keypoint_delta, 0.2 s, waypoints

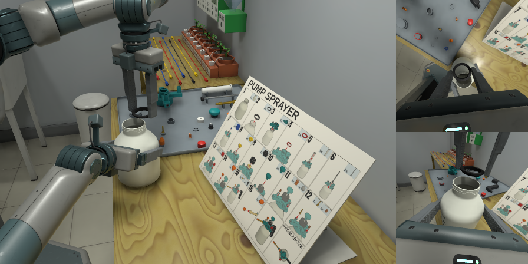R -168 500 755, 27 42 87, 96 0 -29, 117. L -148 397 784, 0 100 -1, 83 0 -56, 59. Base. Camera 593, 0 51 86, 100 0 0

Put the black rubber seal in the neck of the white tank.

R500501500510499497490500502 L497500495497500504504500498 B500500500
